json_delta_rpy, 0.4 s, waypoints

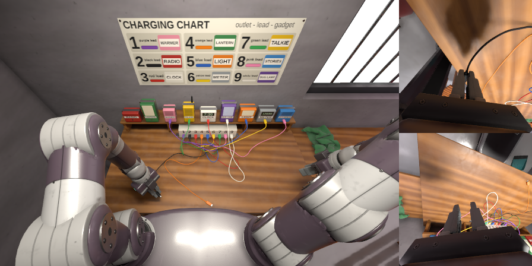R 296 -419 1028, 23 21 -95, -48 87 8, 25. L 250 186 909, -16 -24 -96, 82 -57 1, 11. Base. Head 0 52. Camera 16 -1 1624, 62 0 -79, 0 -100 0

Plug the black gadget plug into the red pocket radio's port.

{"right": {"position": {"x": 0.3, "y": 0.1, "z": -0.9}, "rotation": {"roll": -0.1, "pitch": 0.0, "yaw": 0.0}}, "left": {"position": {"x": 61.1, "y": 36.5, "z": 8.1}, "rotation": {"roll": -0.2, "pitch": 0.1, "yaw": 25.5}, "grip": 0.00}, "base": {"forward": 0.0, "left": 0.1, "turn_left": 0.0}}
